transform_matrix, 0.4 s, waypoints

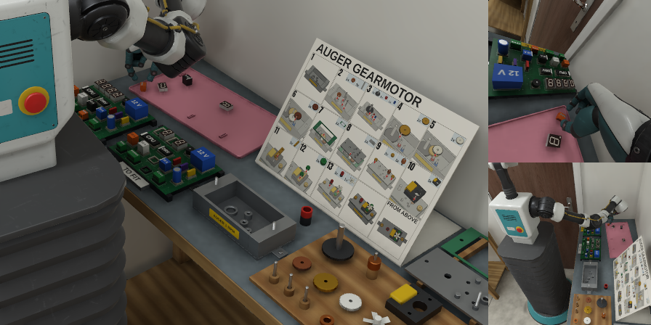R 445 -499 43, 0 0 -100, 53 85 0, 10, tips 15 29 125, 15 65 125, 6 44 74, -10 40 66, -21 39 59. Base. Camera -1113 301 1039, 66 -48 -58, -55 -83 6
matrix: -0.846 0.533 0.000 0.445 0.533 0.846 0.004 -0.499 0.002 0.003 -1.000 0.043; gripper: 0.010; thumb: 0.015 0.029 0.125; index: 0.015 0.065 0.125; middle: 0.006 0.044 0.074; ring: -0.010 0.040 0.066; little: -0.021 0.039 0.059
base: 0.000 0.000 0.000

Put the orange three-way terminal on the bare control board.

matrix: -0.841 0.540 -0.009 0.441 0.540 0.841 0.000 -0.499 0.007 -0.005 -1.000 0.030; gripper: 0.011; thumb: 0.014 0.029 0.124
